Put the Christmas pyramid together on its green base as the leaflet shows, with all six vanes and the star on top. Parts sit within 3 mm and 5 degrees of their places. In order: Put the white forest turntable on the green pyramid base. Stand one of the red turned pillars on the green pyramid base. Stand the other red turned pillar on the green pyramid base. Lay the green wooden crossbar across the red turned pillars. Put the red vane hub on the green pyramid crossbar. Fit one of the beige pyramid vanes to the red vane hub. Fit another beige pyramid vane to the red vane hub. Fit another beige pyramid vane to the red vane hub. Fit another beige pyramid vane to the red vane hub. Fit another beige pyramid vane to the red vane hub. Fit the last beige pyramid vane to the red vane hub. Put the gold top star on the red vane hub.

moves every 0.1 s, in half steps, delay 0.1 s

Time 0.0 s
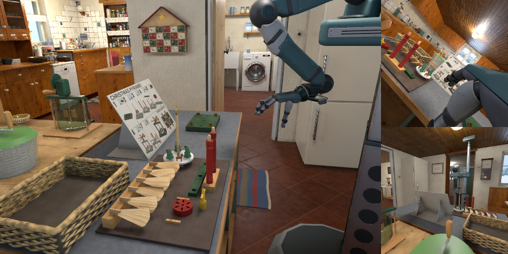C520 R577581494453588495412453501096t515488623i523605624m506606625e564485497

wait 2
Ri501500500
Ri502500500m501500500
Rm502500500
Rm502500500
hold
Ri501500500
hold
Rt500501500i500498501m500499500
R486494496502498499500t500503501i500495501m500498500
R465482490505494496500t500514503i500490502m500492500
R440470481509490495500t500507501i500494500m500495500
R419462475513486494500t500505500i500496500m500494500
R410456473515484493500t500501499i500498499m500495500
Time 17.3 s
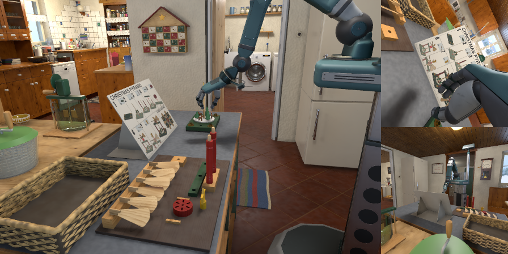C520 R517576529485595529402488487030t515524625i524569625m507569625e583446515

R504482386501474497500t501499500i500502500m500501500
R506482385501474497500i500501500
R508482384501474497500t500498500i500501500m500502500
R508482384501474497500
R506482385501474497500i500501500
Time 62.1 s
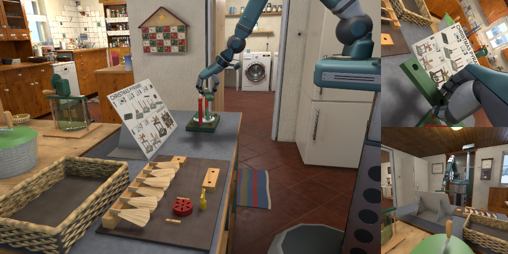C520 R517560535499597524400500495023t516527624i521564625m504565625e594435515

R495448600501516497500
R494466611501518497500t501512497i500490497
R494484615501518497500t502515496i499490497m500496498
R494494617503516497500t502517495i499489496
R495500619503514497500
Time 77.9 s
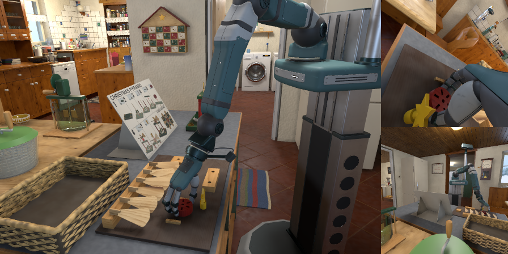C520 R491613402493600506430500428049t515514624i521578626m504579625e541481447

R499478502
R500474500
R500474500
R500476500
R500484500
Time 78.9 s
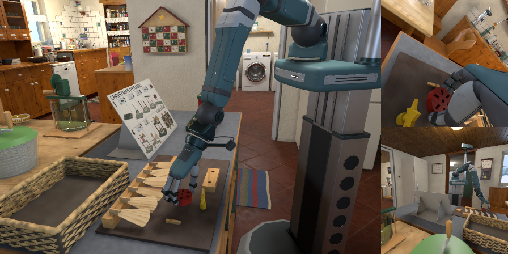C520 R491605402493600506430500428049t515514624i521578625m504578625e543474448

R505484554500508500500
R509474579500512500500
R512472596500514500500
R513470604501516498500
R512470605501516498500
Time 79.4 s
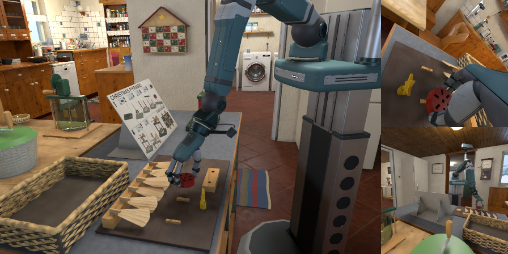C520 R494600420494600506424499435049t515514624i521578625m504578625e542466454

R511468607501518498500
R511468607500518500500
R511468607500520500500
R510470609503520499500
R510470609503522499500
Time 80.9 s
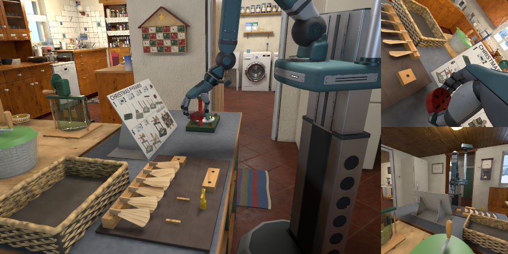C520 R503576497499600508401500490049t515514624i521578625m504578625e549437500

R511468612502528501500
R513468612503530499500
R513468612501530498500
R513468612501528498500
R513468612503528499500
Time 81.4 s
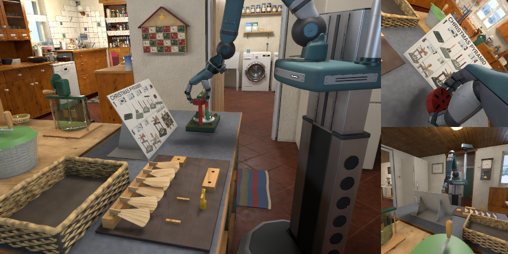C520 R507567527502600508402501519049t515514624i521578625m504578625e558431513

R513468612502528501500
R513468612502528501500
R513468612501526498500
R513468612501524498500
R514468613503524499500
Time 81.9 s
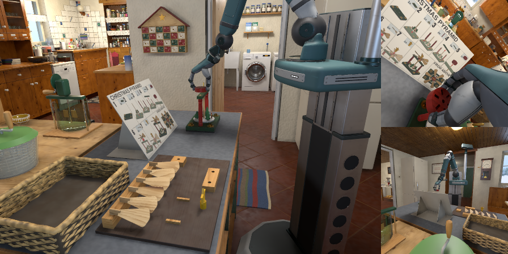C520 R510559554504600507409501542049t515514624i521578625m504578625e568427521

R514468613502524501500
R515468612502522501500
R516470610501520498500
R515482598501518498500
R511496583500514500500
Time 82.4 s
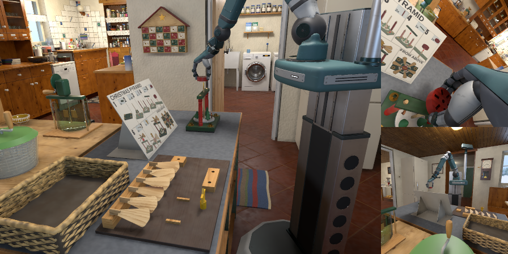C520 R513551582506600507419501559049t515514624i521578625m504578625e573427528

R507512550502508501500
R506520520
R503516504
R502510501
hold
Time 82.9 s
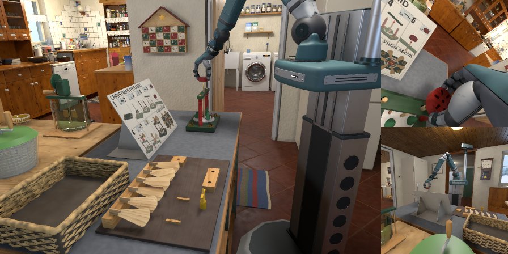C520 R514554590506600507422500563049t515514624i521578625m504578625e572430534

hold
R500500500
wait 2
R500502500
R500504500
R500504500
R500504500
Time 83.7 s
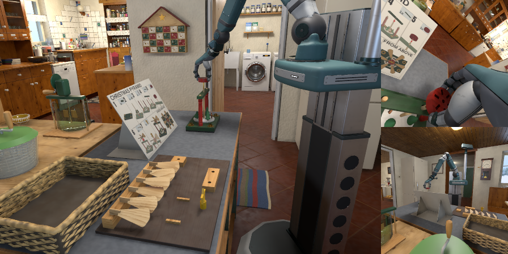C520 R514555590506600507422500563049t515514624i521578625m504578625e571431535

R500508500
R500510500
R500512500
R500512500
R500512500
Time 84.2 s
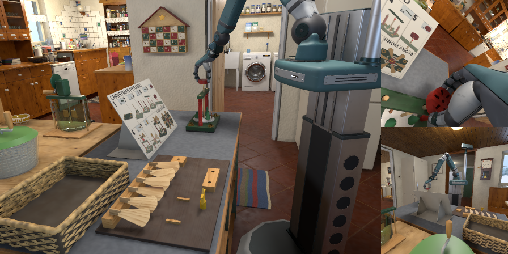C520 R514558590506600507422500563049t515514624i521578625m504578625e570432536

R500510500
R500512500
R500512500
R500512500
R500512500
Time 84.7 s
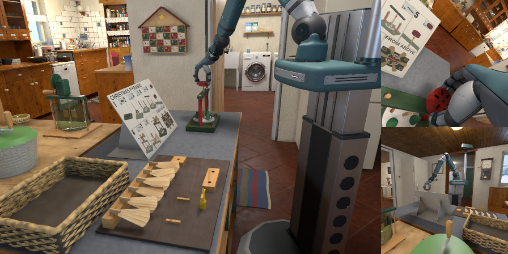C520 R514560590506600507422500563049t515514624i521578625m504578625e569433537

R502512501
R502512501
R500512500
R500510500
R500510500
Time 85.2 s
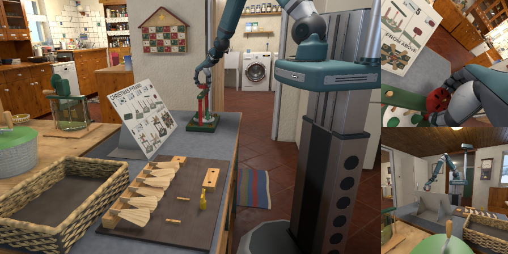C520 R514564590506600507422500563049t515514624i521578625m504578625e567435539

R501508498
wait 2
R500502500t502517497m501494499
Rt502515498i499492499m501495499
Rt501506500i500496500m500498500
Rt500499500i500501500m500501500
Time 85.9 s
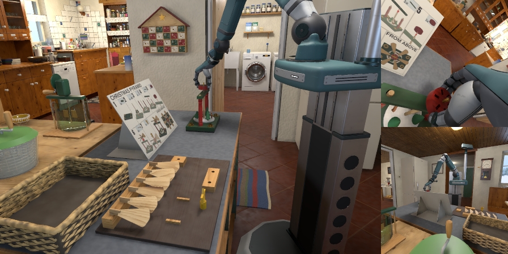C520 R514565590506600507422500563049t515514624i521578625m504578625e567436540

R500502500497504501500t500498500i500501500m500502500
R502502501494510504500i500501500m500501500
R501502503492514507500
R501500503492516507500
R502500501492514507500t500501500
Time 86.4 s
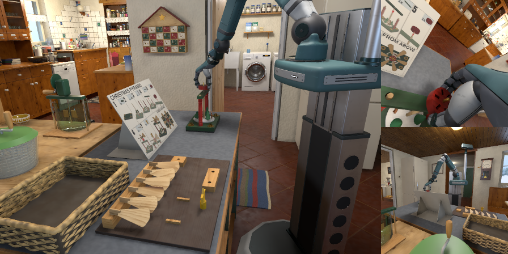C520 R514565590504600504426500567053t515512624i521579625m504580625e567436540

R502498501495514506500
R502498501494514508500
R501500503494514508500
R501500503494514508500
R501500503495514506500
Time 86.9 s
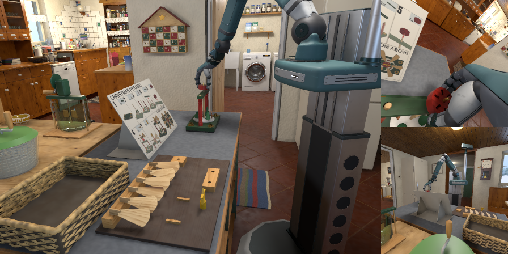C520 R514565590497600497436500576053t515512624i521579625m504580625e567436540

R502500501496510505500t499501500
Rt499497500i500504500m500504500
Rt500492500i500509500m500508500
Ri500508500
Rt501496500
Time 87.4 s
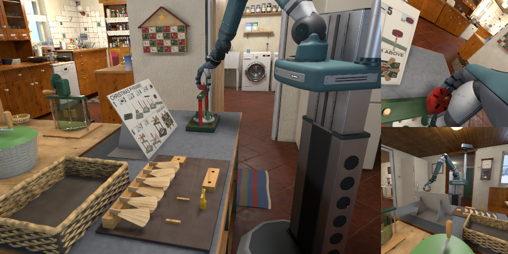C520 R515565591493600495441500581060t514509625i521583625m504584625e567436541

hold
hold
R500482500
R502462501
R502442496499502502500
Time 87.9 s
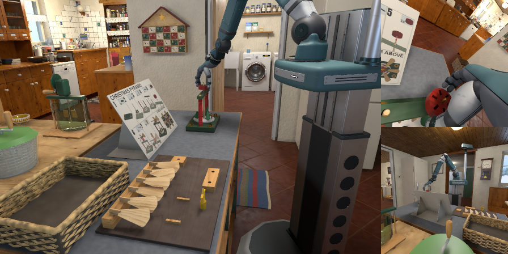C520 R514563591493600495441500581068t515505624i521588625m504588625e568436540

R500438487495504502500
R488458461487510505500t500505500i500497500m500498500
R478488434480518510500i500495500m500495500
R473512418476522513500t500503500i500498500m500498500
R471524413474522512500t501508500i500495500m500497500
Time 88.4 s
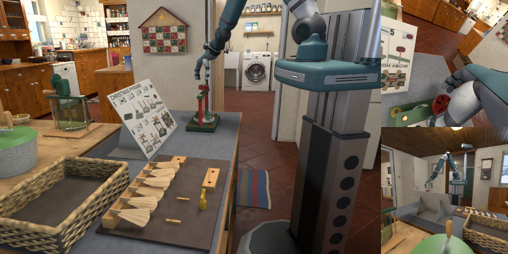C520 R512554581487598485449506586061t515509624i521585625m504585625e573429532

R468530409472524511500t500501500i500499500m500499500
R467530407471524510500t500506500i500495500m500497500
R466530404472524509500t500503500i500496500m500495500
R466530404472522507500i500495500m500495500
R467532402472522507500t500503500i500495500m500495500
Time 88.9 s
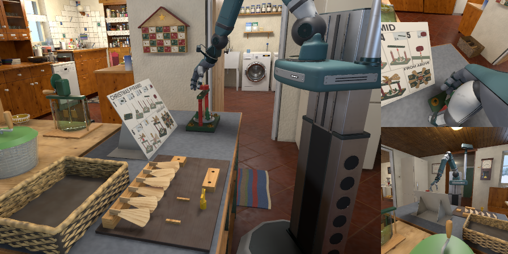C520 R503561557473590466466524591050t515515625i521579625m504581625e566430527

R465532401473522505500t500504500i500495500m500495500
R466532400472522502500i500496500m500495500
R464530399473522500500t500504500i500495500m500495500
R466530400475522501500t500504500m500495500
R465530401476522500500t500504500i500495500m500495500
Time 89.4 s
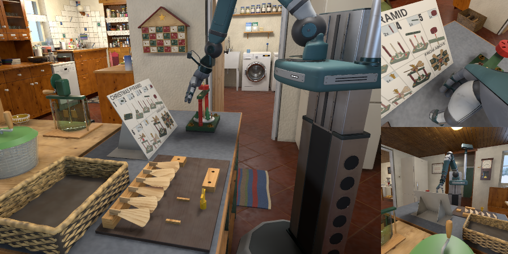C520 R494569531462580453484545588038t515520625i521572625m504573625e556434519

R466532400477522498500t500505500m500495500
R464532399478522496500t500505500i500495500m500495500
R467530398478524494500t500505500m500496500
R467530398479524492500t500502500i500498500m500499500
R470532401481522493500t500507498i500495499m500498499
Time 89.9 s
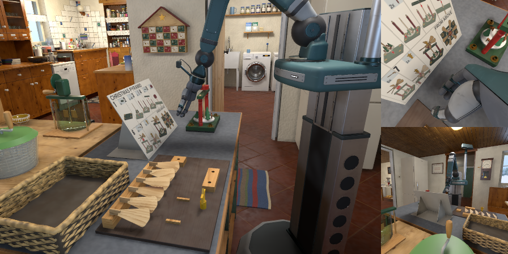C520 R485577506454571446503562578025t516526625i521566626m504566625e545440508

R473536403486518493500t500502500i500498500m500499500
R478540407487516494500t500505499i500496499m500498500
R485544411488512497500t499502501i500499501m500497501
R489548417492508498500t500503500i500498500m500499500
R493550421492506498500t500501500i500500501m500498500
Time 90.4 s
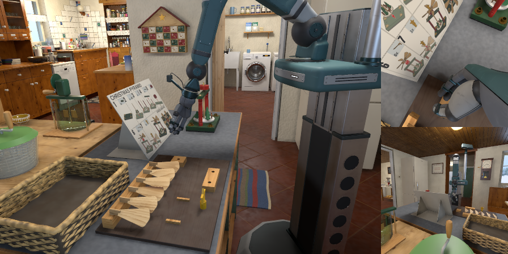C520 R479587482449566445517571569017t515531624i521562625m504564625e537450494

R496552425494504499500
R499552428494502499500
R499546437496500500500t500499500i500500499
R499536451
R501522470497500501500
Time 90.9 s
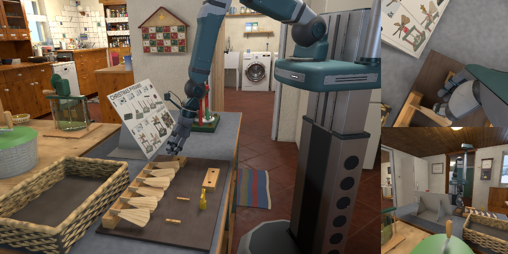C520 R478600464449564443520574564015t515532624i521562625m504562625e532462482

R501512483
hold
R499500497
hold
hold
R495506493
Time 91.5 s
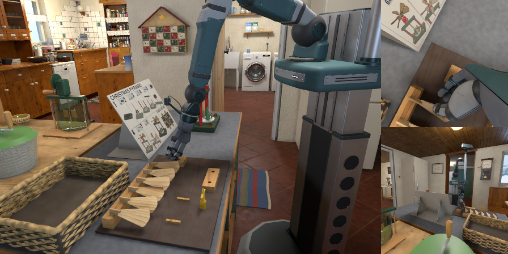C520 R478602461449563442520575564016t515531624i521562625m504562625e531465479

R489514486i500501500
R484520481499500497500t500504499i500498499m500498499
R484522479t500502500i500498500m500498500
R484518481t500504500m500499500
R489516486t501508498i500495499m500497499
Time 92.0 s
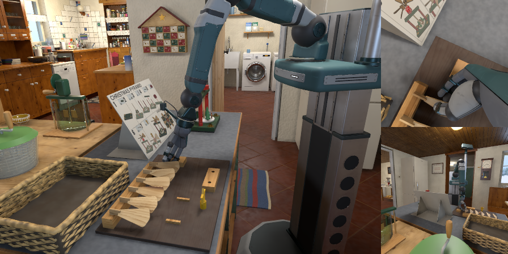C520 R475606457449563442520575563012t515534624i521561625m504561625e529469477

R493508492t500498500i500501500m500501500
Rt499497501i500501501m500500501
Rm500501501
Rt500502501i500497501m500496501
Rt500505500i500495500m500494500
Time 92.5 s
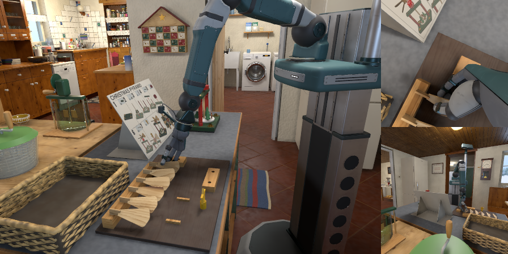C520 R474608456449563442520575563012t515533624i521561626m504560626e529472476

Rt500506500i500494500m500494500
Rt500505500i500493500m500494500
Rt500505500i500494500m500495500
R500494500t500503499i500497499m500498499
R500490500t501510496i500495497m500497497
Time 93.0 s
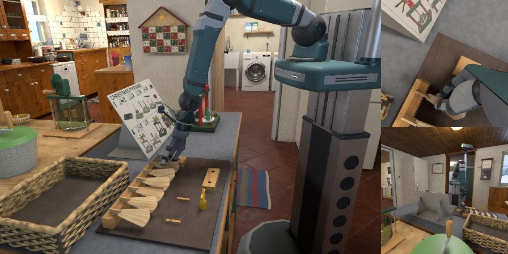C520 R474608456449563442520575563000t515538625i521553626m504553627e529472476

R500484500t502516493i499491495m500496496
R500482500t502518492m500495497
R500480500t502519493i499490495m501493498
R502482501i499488495
R502486501t501516494m501493497
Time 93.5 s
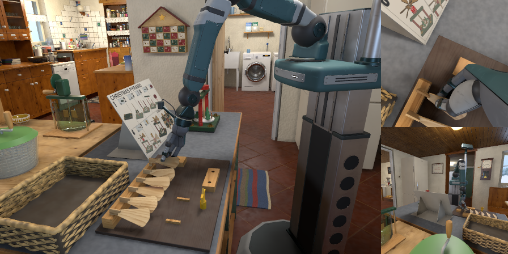C520 R473603456449563442520575563000t515541624i521553626m504553626e530468476

R500490500
hold
hold
hold
R509490522500504500500
R520480547500508500500
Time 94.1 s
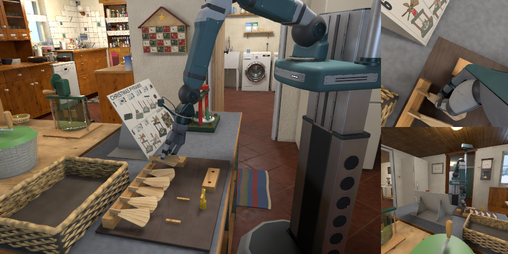C520 R474602456449563442520575563000t515541624i521553626m505553626e531467476

R529470569500512500500
R534464583500514500500
R536460591500516500500
R537460593501518498500
R537460593501520498500
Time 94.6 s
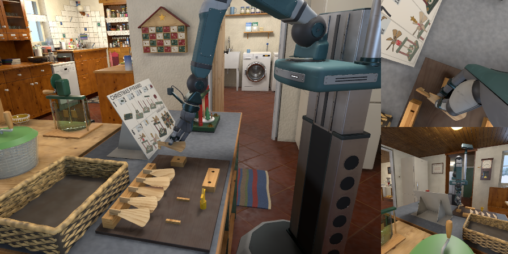C520 R481594473443563447527575561000t515541624i521553626m505553626e534456486

R537460593500520500500
R537460593500520500500
R537462593501520498500
R537462593501522498500
R537462593501522498500
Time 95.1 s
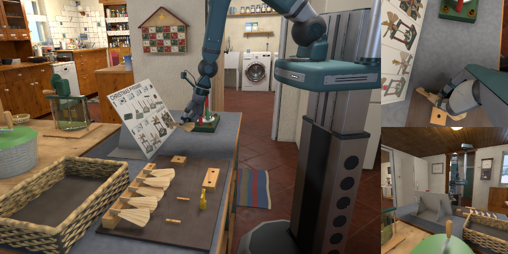C520 R491584497435564459538574555000t515541624i521553626m505553626e541445500

R537460593501524498500
R537460595500524500500
R537460595500524500500
R537460595501524498500
R537460593501526498500
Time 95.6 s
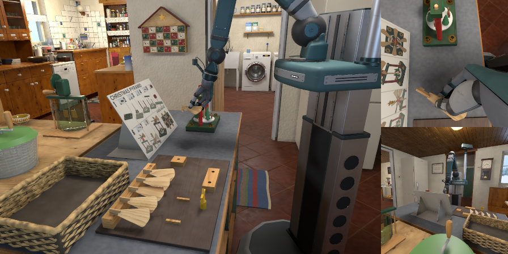C520 R500573521428564473549574547000t515541624i521553626m505553626e552435512

R537460593500526500500
R537462593500526500500
R537462595501526498500
R538460596501526498500
R538460596501524498500
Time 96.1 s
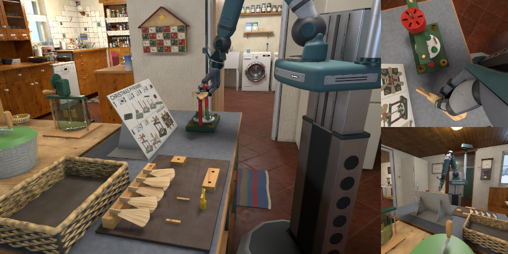C520 R509563545425565490559573534000t515541624i521553626m505553626e565428520

R538460596500524500500
R537462595500524500500
R535470590500522500500
R531482579500520500500
R521502552
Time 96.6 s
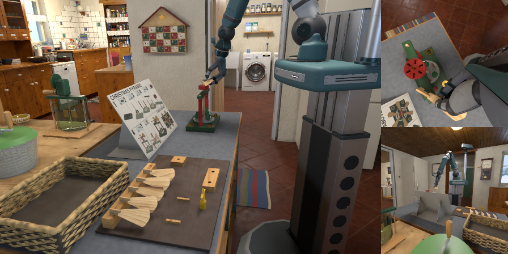C520 R519553568425566506565573521000t515541624i521553626m505553626e576424525

R509516522500504500500
R501516507
R501510503
hold
R502502501
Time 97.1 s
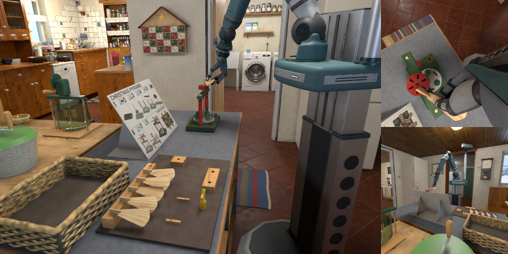C520 R521556575425566510566573518000t515541624i521553626m505553626e575426528

R500500500500500500500
hold
R500500500
R500506500
R500510500
R500512500
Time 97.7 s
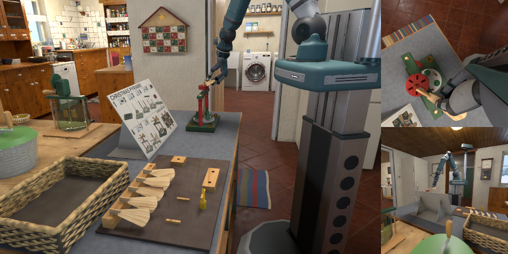C520 R521556575425566510566573518000t515541624i521553626m505553626e575426529

R500512500
R502512501
R502510501501496498500
R504510502501492498500
R504510502501492498500
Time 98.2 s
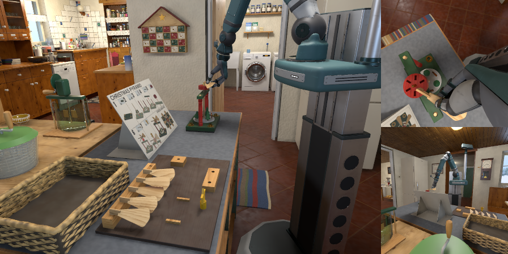C520 R522559575426566509567572519000t515541624i521553626m505553626e573428531

R504512502
R502510501501496498500
R502506501
hold
hold
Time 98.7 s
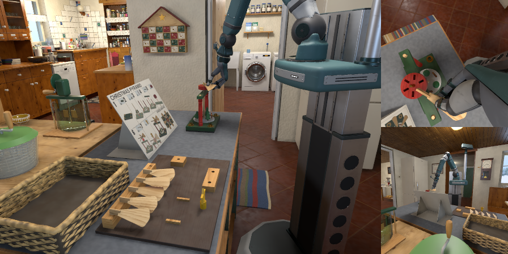C520 R522562575426567506567571522000t515541624i521553626m505553626e572429532

Ri500489495m500492496
Rt500512496i500492497m500495497
Rt500503499i500498499m500498499
Rt500499500i499501500m500501500
Rt500497500i500503500m500503500
Rt500495500i500506500m501507500
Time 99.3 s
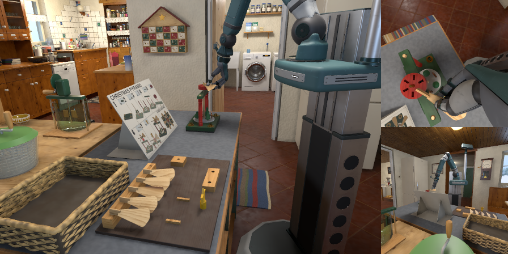C520 R522562575426567506567571522000t515539624i521554626m504553626e572429532

Rt500491500i500510500m500510500
Rt500494500i499507500m500506500
Rt500497500i500503500
R498500499
R495498497
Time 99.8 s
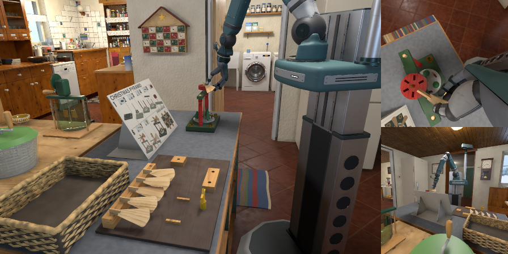C520 R522562575426567506567571522016t515531624i521563626m504562626e572429532

R490496493499500502500
R480494486
R471490482499500502500
R463488485499500502500
R459488489496502503500
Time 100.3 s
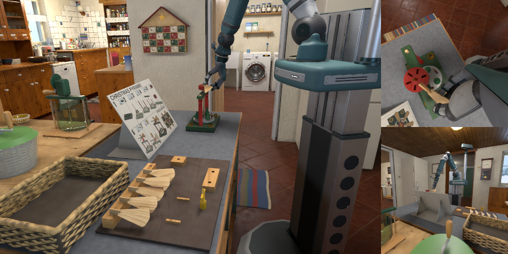C520 R519561574426567506566572522016t515531624i521562626m504562626e571429531

R456490495
R456494499496504503500
R459496507496506503500
R464498511499506502500
R473500509499504502500
